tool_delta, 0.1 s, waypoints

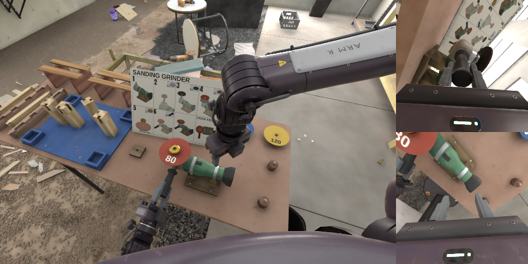R 78 473 260, 0 100 0, 85 -1 52, 52. L -118 636 225, 32 0 95, -46 -88 15, 33. Base. Camera 723, 0 80 60, 100 0 0

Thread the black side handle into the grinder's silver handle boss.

R500500500500500499500 L500499503500500522467 B500500500
